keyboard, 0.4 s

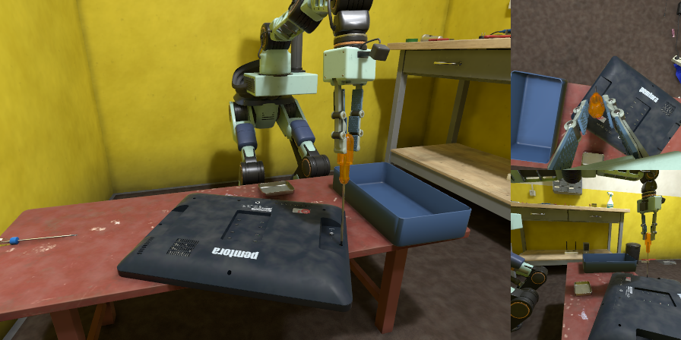R 190 180 631, 2 99 -15, -79 -8 -60, 32. Camera 443, 0 36 93, 100 1 0

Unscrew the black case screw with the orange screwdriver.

> r2 x32
